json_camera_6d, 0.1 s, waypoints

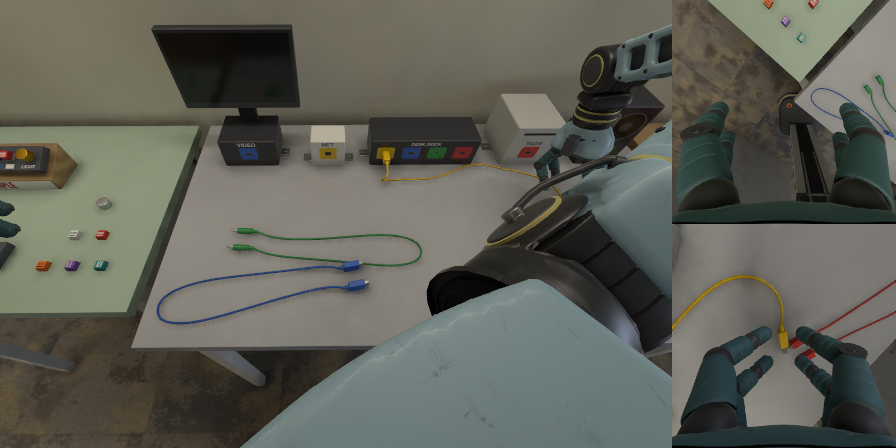R 457 -77 608, 13 72 68, 52 53 -67, 24, tips 19 -20 131, 19 20 131, -19 20 131, -19 -21 131. L -414 27 302, 0 57 82, 77 -53 37, 112, tips 19 66 131, 19 -66 131, -19 -66 131, -19 66 131. Base. Head -40 55. Camera 526, 0 -57 -82
{"right": {"position": [0.457, -0.077, 0.608], "rotation": [0.845, -0.440, 0.303, 0.518, 0.532, -0.670], "gripper": 0.024, "thumb": [0.019, -0.020, 0.131], "index": [0.019, 0.020, 0.131], "middle": [-0.019, 0.020, 0.131], "ring": [-0.019, -0.021, 0.131]}, "left": {"position": [-0.414, 0.027, 0.302], "rotation": [-0.642, -0.628, 0.439, 0.766, -0.527, 0.367], "gripper": 0.112, "thumb": [0.019, 0.066, 0.131], "index": [0.019, -0.066, 0.131], "middle": [-0.019, -0.066, 0.131], "ring": [-0.019, 0.066, 0.131]}, "base": [0.000, 0.000, 0.000], "head": [-0.697, 0.961]}

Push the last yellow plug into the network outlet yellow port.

{"right": {"position": [0.457, -0.075, 0.615], "rotation": [0.844, -0.442, 0.304, 0.520, 0.532, -0.669], "gripper": 0.017, "thumb": [0.019, -0.015, 0.131], "index": [0.019, 0.016, 0.131], "middle": [-0.019, 0.016, 0.131], "ring": [-0.019, -0.016, 0.131]}, "left": {"position": [-0.414, 0.027, 0.303], "rotation": [-0.642, -0.629, 0.438, 0.766, -0.528, 0.367], "gripper": 0.112, "thumb": [0.019, 0.066, 0.131], "index": [0.019, -0.066, 0.131], "middle": [-0.019, -0.066, 0.131], "ring": [-0.019, 0.066, 0.131]}, "base": [0.000, 0.000, 0.000], "head": [-0.697, 0.961]}
